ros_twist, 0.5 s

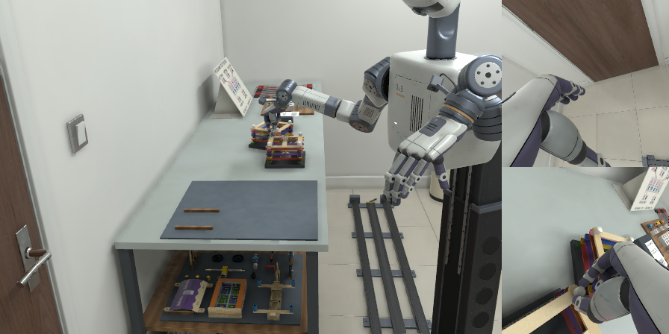R 234 -817 113, 0 -3 -100, 18 -98 3, 4, tips 15 33 124, 16 59 125, 7 44 71, -10 41 63, -21 39 57. L 374 388 368, 0 0 -100, -100 0 0, 96, tips 15 12 123, 21 -106 124, 4 -106 125, -13 -107 122, -28 -104 102. Base. Camera 898 1110 761, -26 -89 -37, -95 30 -6

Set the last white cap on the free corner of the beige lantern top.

right_twist: {linear: {x: 0.000, y: 0.000, z: -0.008}, angular: {x: 0.00, y: 0.00, z: 0.00}}
right_gripper: {position: 0.003}
right_thumb: {thumb_x: -0.001, thumb_y: -0.003, thumb_z: 0.001}
right_index: {index_x: 0.000, index_y: 0.004, index_z: 0.002}
right_middle: {middle_x: 0.000, middle_y: 0.000, middle_z: 0.000}
right_ring: {ring_x: 0.000, ring_y: 0.000, ring_z: 0.000}
right_little: {little_x: 0.000, little_y: 0.000, little_z: 0.000}
left_twist: {linear: {x: 0.000, y: 0.000, z: 0.000}, angular: {x: 0.00, y: 0.00, z: 0.00}}
left_gripper: {position: 0.096}
left_thumb: {thumb_x: 0.000, thumb_y: 0.000, thumb_z: 0.000}
left_index: {index_x: 0.000, index_y: 0.000, index_z: 0.000}
left_middle: {middle_x: 0.000, middle_y: 0.000, middle_z: 0.000}
left_ring: {ring_x: 0.000, ring_y: 0.000, ring_z: 0.000}
left_little: {little_x: 0.000, little_y: 0.000, little_z: 0.000}
cmd_vel: {linear: {x: 0.000, y: 0.000}, angular: {z: 0.000}}
